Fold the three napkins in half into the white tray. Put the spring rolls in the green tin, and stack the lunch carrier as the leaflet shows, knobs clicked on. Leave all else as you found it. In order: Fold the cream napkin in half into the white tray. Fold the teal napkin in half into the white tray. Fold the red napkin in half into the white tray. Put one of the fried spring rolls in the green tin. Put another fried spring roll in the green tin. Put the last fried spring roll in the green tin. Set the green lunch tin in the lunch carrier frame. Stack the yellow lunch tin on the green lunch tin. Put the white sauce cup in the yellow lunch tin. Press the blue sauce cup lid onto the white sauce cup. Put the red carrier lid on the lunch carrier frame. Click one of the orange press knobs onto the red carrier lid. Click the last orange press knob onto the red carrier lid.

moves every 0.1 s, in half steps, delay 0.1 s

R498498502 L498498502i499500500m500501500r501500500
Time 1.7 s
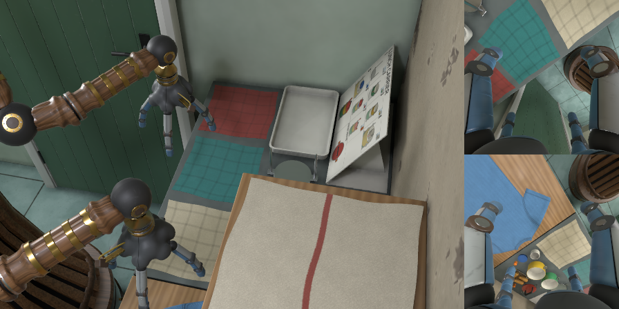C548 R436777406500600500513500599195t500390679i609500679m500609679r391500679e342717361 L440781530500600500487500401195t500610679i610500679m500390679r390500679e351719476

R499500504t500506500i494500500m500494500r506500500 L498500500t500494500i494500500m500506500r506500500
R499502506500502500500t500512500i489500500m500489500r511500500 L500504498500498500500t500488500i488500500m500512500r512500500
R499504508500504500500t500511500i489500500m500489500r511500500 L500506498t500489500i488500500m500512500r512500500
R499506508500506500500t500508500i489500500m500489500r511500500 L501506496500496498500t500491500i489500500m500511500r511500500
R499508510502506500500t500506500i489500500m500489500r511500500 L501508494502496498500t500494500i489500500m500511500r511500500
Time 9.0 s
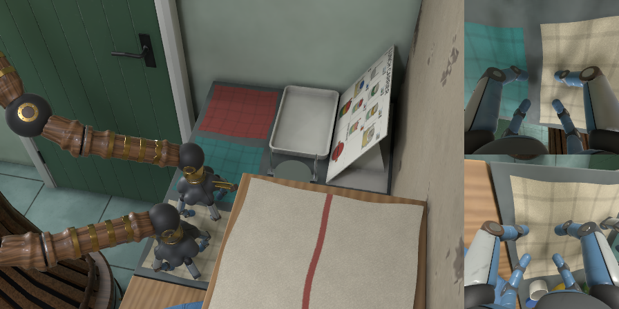C548 R445830443505598519586486549078t500452679i549500679m500549679r451500679e346733396 L458831490505599516551511415078t500549679i549500679m500451679r451499678e361715480

R498504500t500504500i495500500m500495500r505500500 L496504501t500496500i495500500m500505500r504501500
R498504498 L496504499
R497504496t500504500i495500500m500495500 L496504499t500496501i495500500m500505500
Rt500504500i495500500m500495500r505499500 L496504499t500496501i495500500m500505500r504501501
R498504498t500504500i495500500m500495500r505499500 L496504499t500496500i495500500m500505500r504501501
R497504496i495500500m500495500r505499500 L494504499t500495500i495500500m500505500r504501500
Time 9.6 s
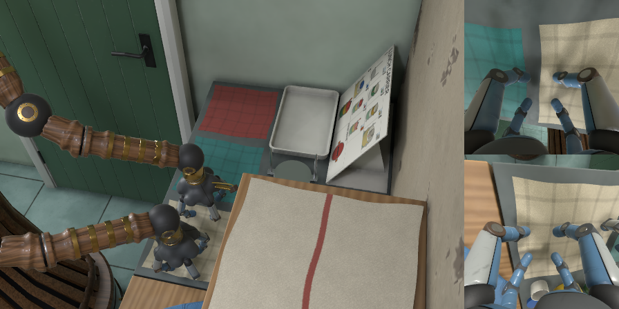C548 R445831442505598519586486549069t500455678i543500679m500543679r456501679e346733396 L458831489505599516551511415068t500544679i544500679m500456679r455499678e361715479

Rt500504501i495500500m500495500r505499500 L494504499t500495500i495500500m500505500r505502500
R499504496t500503501i495500500m500495500r505499500 L496504499t500495500i495500500m500505500r505502500
R499504496t500504501i495500500m500495500r505499500 Lt500495500i495500500m500505500r504501500
R499504496t500505500i495500500m500495500r505500500 L494504501t500495500i495500500m500505500r504501500
R499504496t500505500i495500500m500495500r505500500 L494504499t500495500i495500500m500505500r505501500
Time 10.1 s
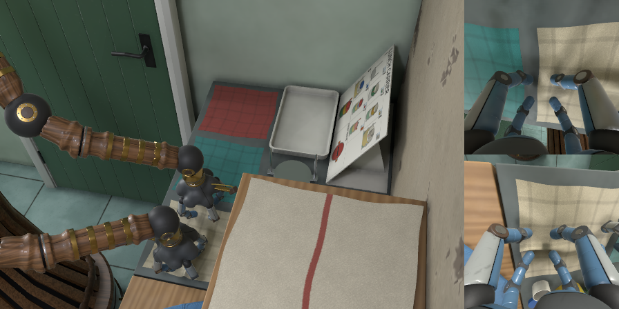C548 R444831441505598519586486549056t500461679i536500679m500536679r463500679e346733395 L458831488505599516551511415054t500538679i536500679m500464679r462499679e361715479

R499504496t500505500i494500500m500494500r505500500 L494504499t500495500i495500500m500505500
R499504496t500505500i494500500m500494500r505500500 L494504499t500495500i495500500m500505500r504501500
R499504496t500504500i494500500m500494500r505500500 Lt500495500i495500500m500505500r505501500
R497504496t500504500i494500500m500494500r505500500 L494504499t500495500i494500500m500506500
R498504498t500504501i494500500m500494500r505499500 L494504499t500495500i494500500m500506500r505501500
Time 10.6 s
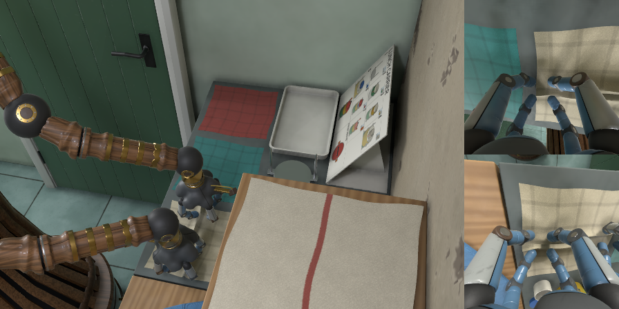C548 R444831440505598519586486549040t500468678i528500679m500528679r470501679e345733395 L458831487505599516551511415040t500531679i529500679m500471679r468499679e360715479

R498504498t500504501i494500500m500494500r505499500 L496504499t500495500i494500500m500506500r505501500
R498504498t500504500i494500499m500493499r506499499 L496504499t500495500i494500499m500506499r505501500
R497506496t500506500i494500499m500493499r506500500 L496504499t500495500i494500499m500506499r505501500
R497506496t500505500i494500500m500493499r505500500 L494504499t500495500i494500500m500506500r505501500
R497504496t500505500i495500500m499493499r505500500 L494504501t500495500m500505500r505501500
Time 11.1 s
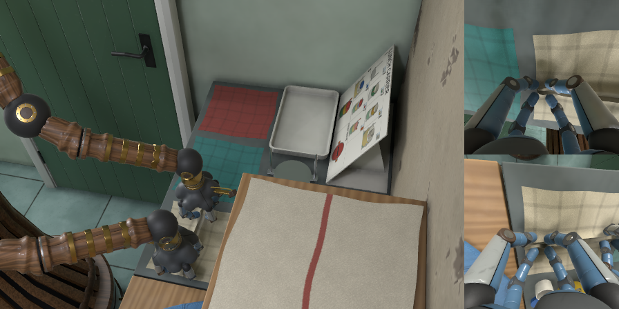C548 R444831439505598520586486549026t500474679i519500679m501520680r478500679e344733395 L457831485505599516551511415023t500523679i520500679m500480679r474499679e360715479

R498504498t500505500i495500500m499494499r506500500e507494495 L494504501t500495500i495500500m500505500r505501500
R498504498t500505500i494500500m499493499r506500500 L494506501t500495500i494500500m500506500r505500500
R497504496t500505500i494500500m499493499r506500500 L494506501t500495500i494500500m500505500r505500500
R497504496t500505500i494500499m499492498r506500499 L494504501t500495500i494500500m500506500r505500500
R497506496t500505500i492500500m499496498r507500499 Lt500494500i493500499m500507499r506501500
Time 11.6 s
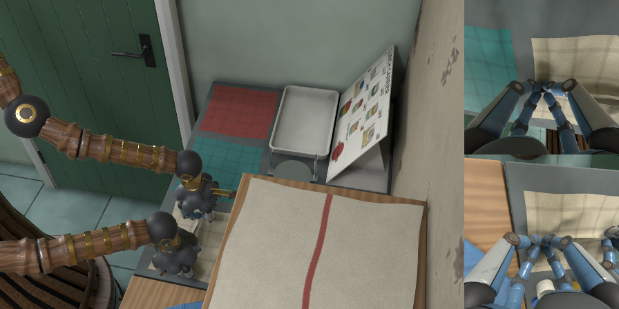C548 R444831438505598520586485549014t500482679i513500680m501516681r485500680e344733393 L457831484505599516551511415010t500516679i514500680m500486680r481499679e360715479

Rt500505500i491501500r507500499 L494506503t500494499i491499500m500508499r506501499
Rt500500499i490501499r507499499 Lt500499499i490499499m500510500r502501499
R498506500t500500499i496501496r509499500 Lt500496498i490499498r504501498
Ri498501496r509498499 Lt500486492i479499486m499520486r518501490
Rt500506497i488501494m498488494r511499495 Lt500476485i464498472m499532472r532501479
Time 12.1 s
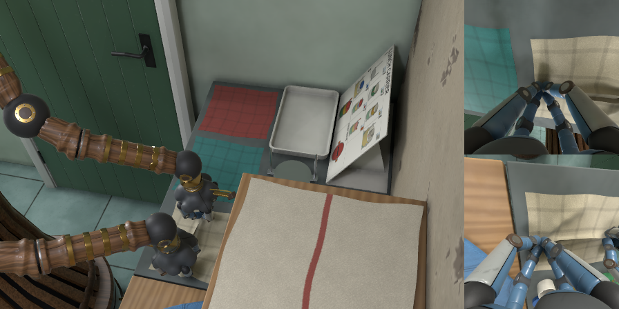C548 R444831437506598520586485549013t500484679i508499683m502517681r491501681e344733393 L457831484505599516551511415002t500514680i510502683m501492683r484499680e360715479

Rt500517491i473500486m498474484r523499482 Lt500470479i455498460m500542460r540501469
Rt500526484i459501472m499462472r535499469 Li456499462m501539464r537502471
Rt500527481i454501465m499459467r540499464 Lt500474481i456499463m501539466
Rm499461469r540500466 Lr536503472
Rt500525482i454501465 Li456500464
Lt500475482
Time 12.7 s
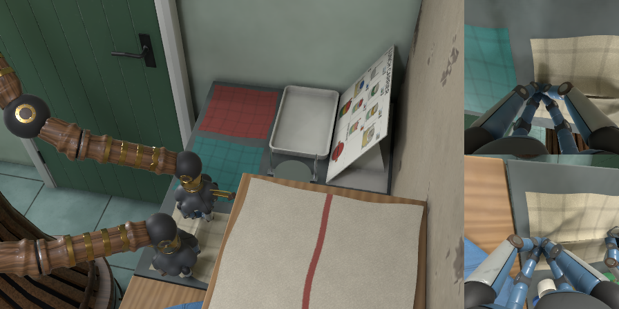C548 R444831437506598520586485549004t500488678i506499682m501511679r493500680e344733393 L457832483505599516551512415000t500508677i510500681m500492680r488497677e360715479

hold
Ri454501464
R494498503 L497498506
R494492503 L497492506
R496482503 L497484504
R498474502t500521486i460501472m500467476r534500473 L496474501t500479486i462500471m501535473r528499480
R496470503t500515491i469501480m500474483r527500481 L498468500t500485491i469500479m501527481r521499487
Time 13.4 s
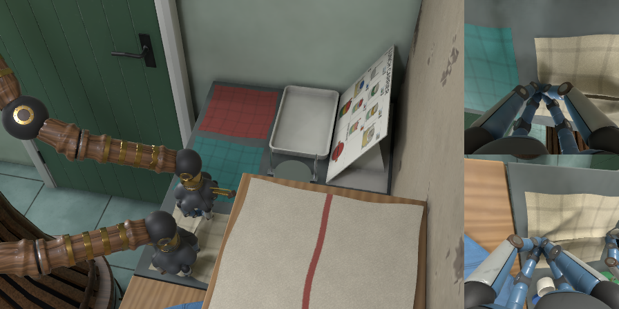C548 R444829437506598520586485549004t500488678i506499682m500511679r493500680e343734393 L457829484505599516551512415000t500508677i509500681m499492680r490501676e359715477

R496468503t500514492i471501482m500477485r524500483 L498468500t500482489i466500476m501531478r524499484
R496470503t500517489i467501478m500473481r528500479 L498468502t500479486i462500472m501534474r528499480e504486487
R498472502t500520487i462501475m500469478r532500476 L498472502t500477483i460501467m501538469r532500476
R498478502t500522485i461501469m500465474r536500472 L498478500t500474481i457501463m501541465r535500472
R498484502t500525483i461501463m500462471r539500468 L496484503
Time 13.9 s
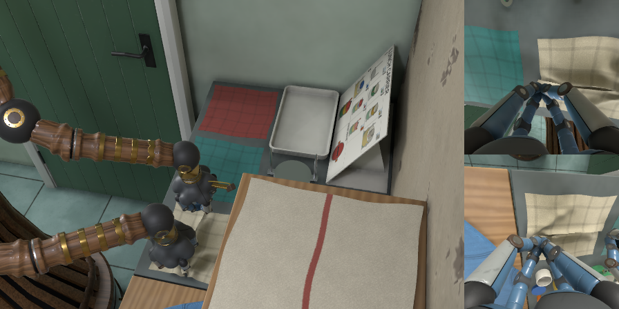C548 R443821437506598520586485549004t500488678i506499682m500512679r492500680e341734391 L457821484505599516551511415000t500508678i509499681m499492680r489500677e356712473

R498490502t500524483i462501464m500463471r538500468 L498488502t500479486i463501471m501535473r529499479
Rt500517488i470502474m499471479r530500477 Lt500485490i471502479m500527481r521499486
Rt500511492i478501483m498480486r521501485 Lt500492494i480502486m500518487r512499492
Rt500504496i486501490m497489493r511501492 Lt500498498i489502493m499509494r503498498
R498498502t500499501i500500499m497498500r499501500 Lt500500499i493502495m499505496r500499500
Rt500492502i501500499m498508501r501501498 Lm500505496
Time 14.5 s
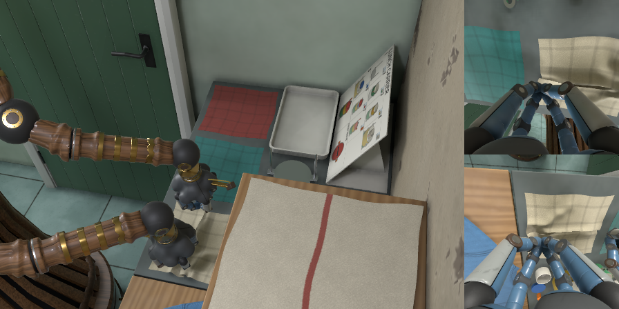C548 R444820437506598520586485549005t500487677i508499680m501512678r493500679e341734391 L457820484505599516551512415000t500509678i511500681m499491680r488500677e355712472

Rt500488499i491500494m499509501r512501492 Lr501499499
Rt500489499i486500491m500508500r514500491
Rt500488499i486500491m500508500r514500491 Lt500500501i497501499m500501500r500499501
Rt500486500i486500491m500508500r514500491 Lr500499501
Rt500485501i486500491m500508500 Lt500499500i497501498
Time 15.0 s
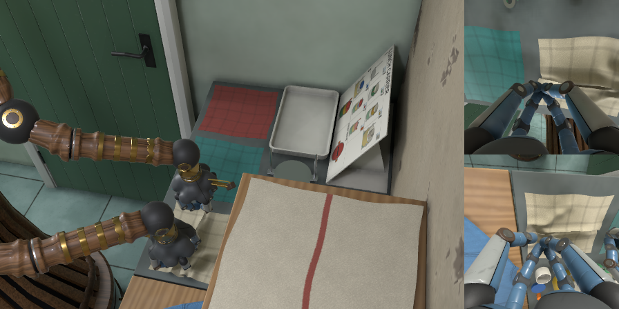C548 R444820437506598520586485549030t500473677i508499678m499522679r493500677e341734391 L457820484505599516551512415001t500511678i512500681m499490679r485500678e355712472

Rt500483502m500508500r514500491 Lt500497500r502499500
Rt500485502i485501491m501507500 Lm500503499r503499500
Rt500490501m501507500 Lt500498499
Rm501507499 Li496501498r504499499
Rm500507499 Lr505499499
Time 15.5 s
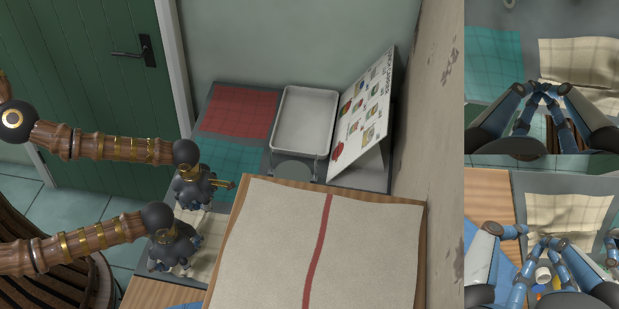C548 R444820437506598520586485549064t500449679i508500678m500533679r493500677e341734391 L457820484505599516551512415001t500510679i513500681m499489680r485500680e355712472

Rm500508500
Rm500509501 Lm499501498r505499499
Ri486500491m500509500 Lt500500499i496501497m499504497r503499497
Rt500510502i491501494m500504502r509500494 Lt500499498i493501496m499506496r505499496
Rt500531502i500502500m499496507r497501502 Lr505499496
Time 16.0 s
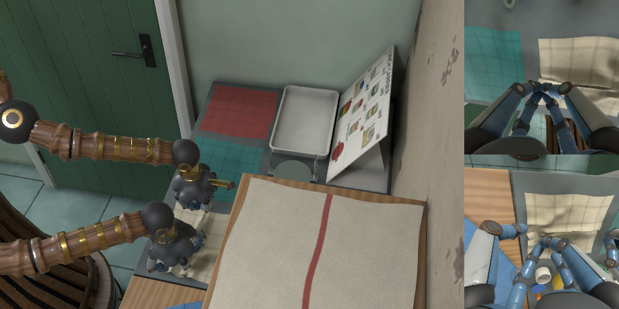C548 R444820437506598520586485549078t500448679i508500678m500545679r493500677e341734391 L457820484505599516551512415002t500511679i513500681m499489680r487500681e355712472

Rt500555494i517504508m499489510r487502507 Li494501496
Rt500569478i523504511m499486508r480502510
Rt500548480i521503509m500490503r482502508
Rt500524486i511502504r490501504
Ri504501501m500495500r496501502
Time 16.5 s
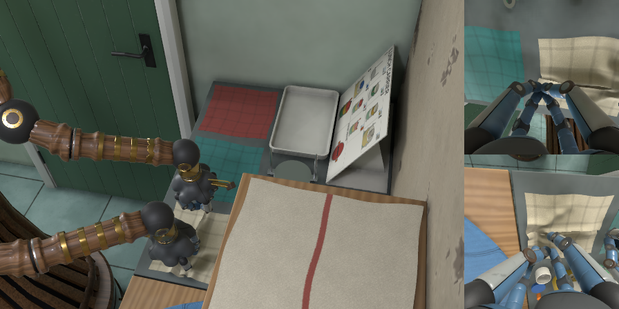C548 R444820437506598520586485549000t500521666i529504688m499537690r476503686e341734391 L457820484505599516551512415001t500511678i512500680m499490679r487500679e355712472

Rt500498502i499500498m500494497r500500498
Rt500495504i492498485m500491484r503498484 Lm500505497
Rt500481513i498496462m501493462r499497462
Rt500476515i507496451m501504450r494497452 Lr504499497
Rt500477515i513497460m501503456r489498466 Lm500504498
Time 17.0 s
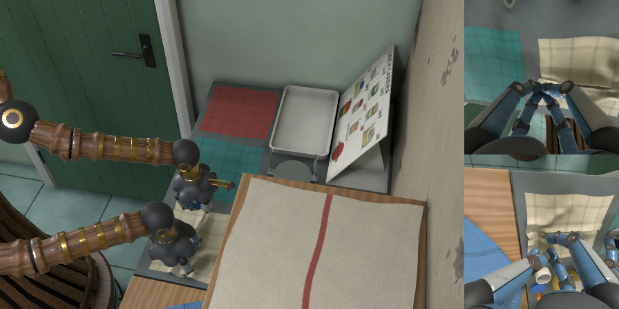C548 R444820437506598520586485549000t500524664i521503672m499531677r479502670e341734391 L457820484505599516551512415001t500511678i512500680m499490679r487500679e355712472

Rt500487507i509499484m500500475r490499485
Rt500496502i506499497m500505496r494500497
Ri502500497m500502497r496500496
Rt500490504m500494502
Rt500487505m500494502
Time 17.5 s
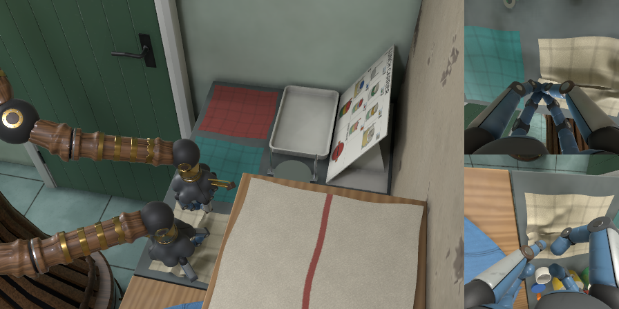C548 R444820437506598520586485549014t500500679i534500635m500534635r467500635e341734391 L457820484505599516551512415001t500511678i512500680m499490679r486500679e355712472

Rt500487504m500494502
Rt500487504m500494502
Rt500487503m500496503
Rt500487503m500497503 Lt500499499
Rt500487502m500500504
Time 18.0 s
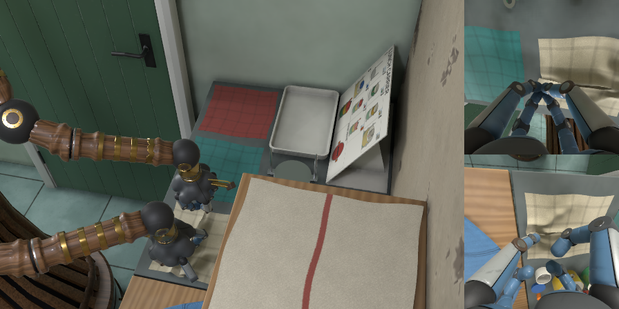C548 R444820437506598520586485549025t500480685i534500632m500525639r466500632e341734391 L457820484505599516551512415001t500511678i512500680m499490679r486500679e355712472

Rt500487502m500501505 Li495500497
Rt500487501m500501505
Rt500487501m500501505 Lr504499498
Rt500487500m500501505
Rt500487500m500502505
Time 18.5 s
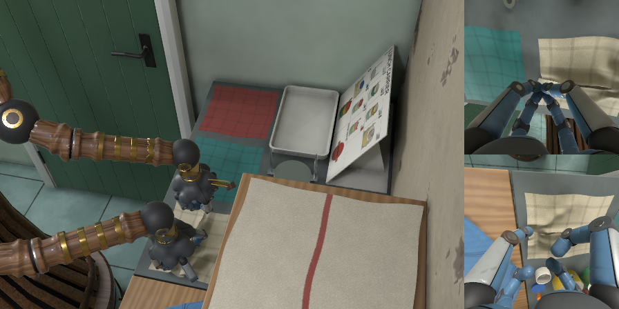C548 R444820437506598520586485549046t500459688i534500632m500525646r466500632e341734391 L457820484505599516551512415001t500511677i512500679m499490679r486500679e355712472

Rt500487499m500502505
Rt500487499m500502505
Rt500487498m500502505
Rt500488498m500503505
Rt500494498m500503505
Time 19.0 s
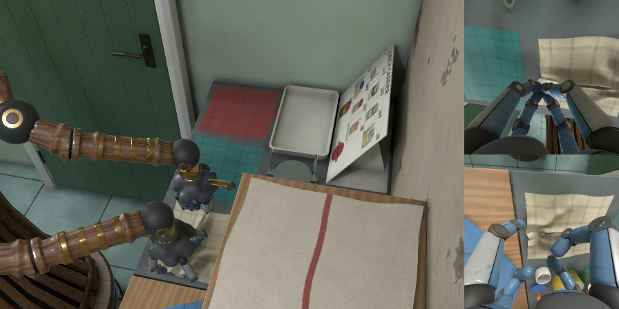C548 R444820437506598520586485549070t500438687i534500632m500528654r466500632e341734391 L457820484505599516551512415001t500511677i512500679m499490679r486501679e355712472

Rt500500498m500503504
Rt500504498m500503504
Rt500505498m500503504
Rt500506498m500503504
Rt500506498m500503504
Rt500506498m500503504
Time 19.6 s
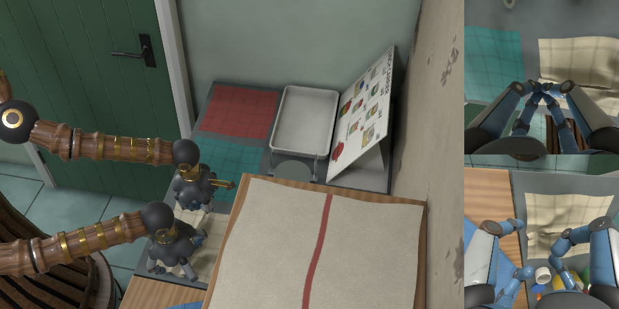C548 R444820437506598520586485549076t500438683i534500632m500534662r466500632e341734391 L457820484505599516551512415001t500511677i512500679m499490679r486501679e355712472

Rt500506497m500503504
Rt500506497m500503504
Rt500506497m500504504
Rt500505498m500504504
Rm500504504
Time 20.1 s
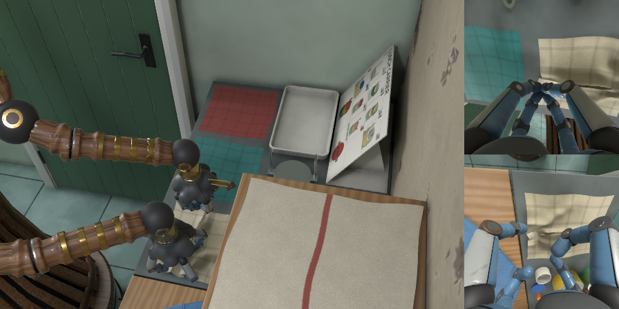C548 R444820437506598520586485549071t500448679i534500632m500539669r466500632e341734391 L457820484505599516551512415001t500511677i512500679m499490679r486501679e355712472

Rt500501499m500504503
Rm500504503
Rm500504503 Li494500497
Rm500504503 Lr504500498
Rm500504503 Lm501503498
Rm500504503 Lm501504497
Rm500504503 Lt500493498i496499498m501500500r501499500
Lt500484495i507498504m500490505r491498505
Rt500499501 Lt500470486i510497506m500484508r482497510
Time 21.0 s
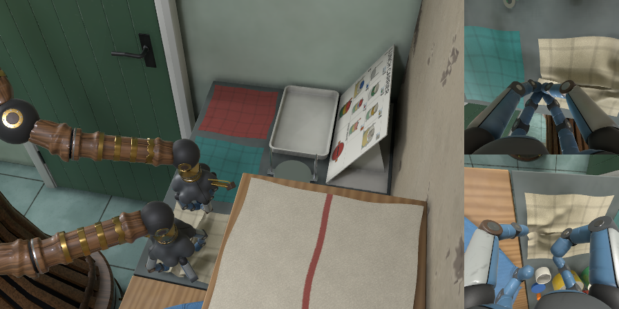C548 R444820437506598520586485549080t500451677i534500632m500551678r466500632e341734391 L457820484505599516551512415001t500510678i512500680m499490678r486501679e355712472

Rt500497502 Lt500469483i516497508m500479509r485498508
Lt500480488r487498506
Lt500490494m500493503r495499502
Lt500495497i504499501m500497501r498499501
Lt500500501i500501498m500502498r503500497
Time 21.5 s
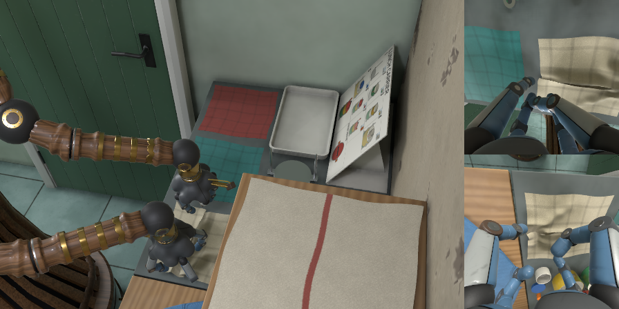C548 R444820437506598520586485549084t500448679i534500632m500552679r466500632e341734391 L457820484505599516551512415000t500476661i529495688m499467689r466497690e355712472

Lt500508506i497502485m500507485r507501485
Lt500515511i499504463m501508462r506503463
Lt500520514i508504452m501495453r495503453
Lt500514511i512503461m501496460r489502464
Lt500513508i509501484m500500473
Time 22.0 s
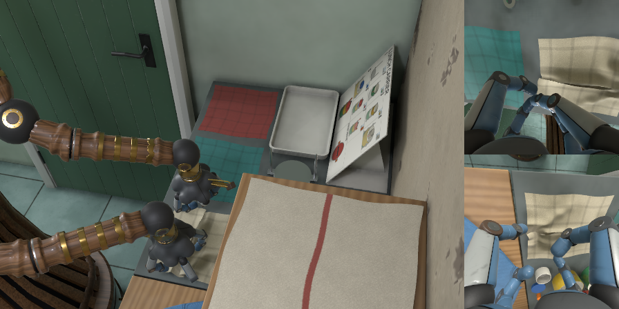C548 R444820437506598520586485549085t500448679i534500632m500552679r466500632e341734391 L457820484505599516551512415000t500486669i524499653m500470659r477499654e355712472

Lt500507504i506500497m500495494r494500496
Li502500497m500497495r497500496
Lt500505502m500506502r499500495
Lt500513505m500506502
Lt500513504m500500504
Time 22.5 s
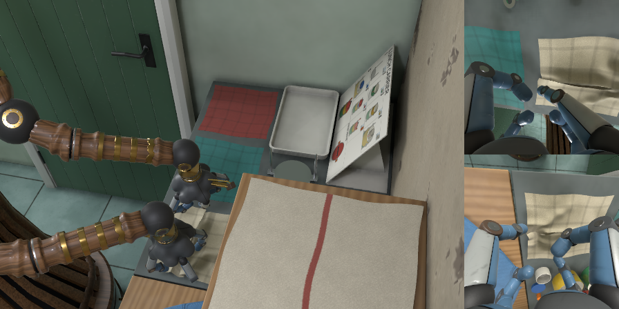C548 R444820437506598520586485549085t500448679i534500632m500552679r466500632e341734391 L457820484505599516551512415014t500501678i534500633m500467634r466500634e355712472

Lt500513504m500491507
Lt500513503m500491507
Lt500513503m500493506
Lt500513502m500496505
Lt500513502m500497505
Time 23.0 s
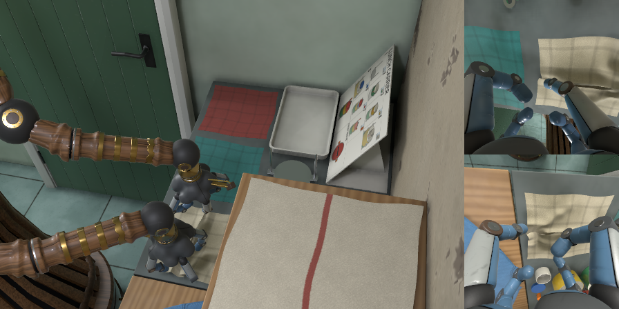C548 R444820437506598520586485549085t500448679i534500632m500552679r466500632e341734391 L457820484505599516551512415040t500522685i534500632m500462643r466500632e355712472

Lt500513501m500497505
Lt500513501m500497505
Lt500513500m500497504
Lt500513500m500497504
Lt500513499m500497504
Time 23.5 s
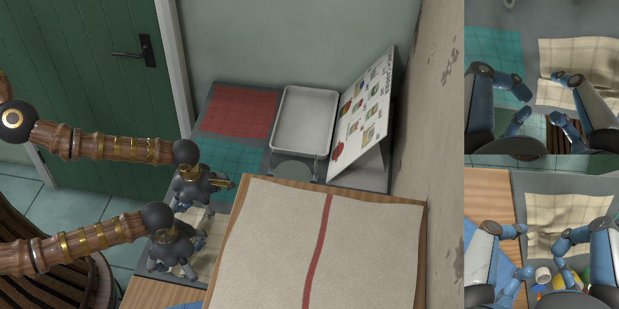C548 R444820437506598520586485549085t500448679i534500632m500552679r466500632e341734391 L457820484505599516551512415065t500543687i534500632m500458651r466500632e355712472

Rt500487500m500511500 Lt500513499m500497504
Rt500477501m500515502 Lt500513498m500497504
Rt500477500m500515501 Lt500512497m500497504
Rt500484499m500514500 Lt500512497m500497504
Rt500493499m500512499 Lt500512496m500497504
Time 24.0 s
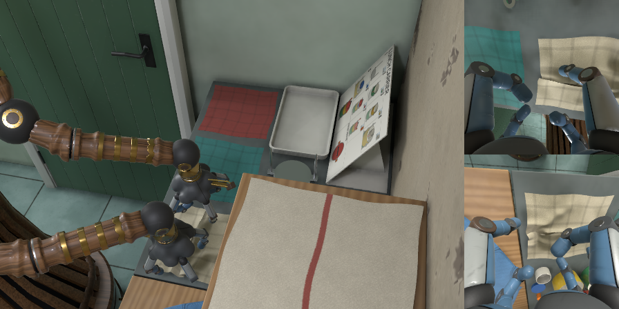C548 R444820437506598520586485549118t500427680i534500632m500565681r466500632e341734391 L457820484505599516551512415090t500563684i534500632m500453657r466500632e355712472

Rm500511499 Lt500512496m500497504
Lt500507496m500497504
Rm500504499 Lt500502498m500496504
Lt500500499m500496504
Lt500502500m500496503
